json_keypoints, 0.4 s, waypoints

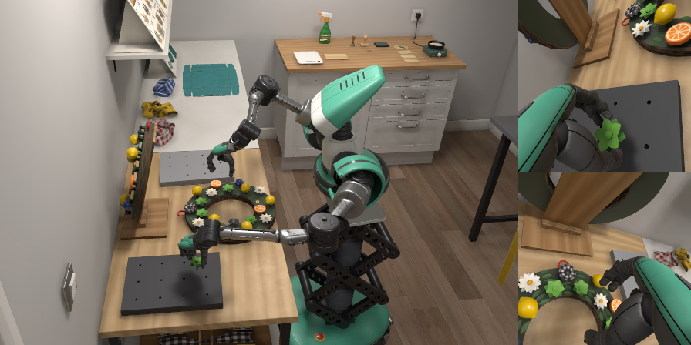R 495 -5 229, 1 1 -100, 83 -56 0, 62, tips 15 8 124, 24 85 125, 6 85 125, -10 40 66, -22 39 59. L 602 325 104, 2 0 -100, -55 84 -1, 41, tips 16 -18 125, 24 -73 126, 6 -74 126, -10 -43 56, -22 -41 51. Base. Camera 583 1560 1271, -12 -82 -56, -99 13 2
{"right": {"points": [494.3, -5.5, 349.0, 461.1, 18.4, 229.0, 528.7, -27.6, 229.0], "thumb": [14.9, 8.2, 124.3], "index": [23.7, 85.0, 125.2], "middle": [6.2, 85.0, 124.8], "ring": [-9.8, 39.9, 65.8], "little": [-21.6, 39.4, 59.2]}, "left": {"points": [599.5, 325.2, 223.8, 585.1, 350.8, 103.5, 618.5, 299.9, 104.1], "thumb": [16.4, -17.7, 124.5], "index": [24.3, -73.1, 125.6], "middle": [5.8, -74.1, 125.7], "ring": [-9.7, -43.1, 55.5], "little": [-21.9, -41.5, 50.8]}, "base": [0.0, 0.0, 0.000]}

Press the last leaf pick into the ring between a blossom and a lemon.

{"right": {"points": [494.5, -6.1, 348.9, 461.2, 17.9, 228.9, 529.1, -28.4, 229.0], "thumb": [14.8, 7.7, 124.3], "index": [23.7, 85.2, 125.2], "middle": [6.2, 85.2, 124.8], "ring": [-9.8, 39.8, 65.8], "little": [-21.3, 39.3, 58.6]}, "left": {"points": [548.6, 341.4, 232.8, 531.7, 356.4, 112.7, 567.6, 327.0, 112.9], "thumb": [15.4, -29.8, 122.5], "index": [22.7, -67.0, 124.7], "middle": [6.6, -68.0, 123.5], "ring": [-9.8, -43.3, 55.4], "little": [-21.6, -41.5, 50.8]}, "base": [0.0, -0.1, 0.000]}
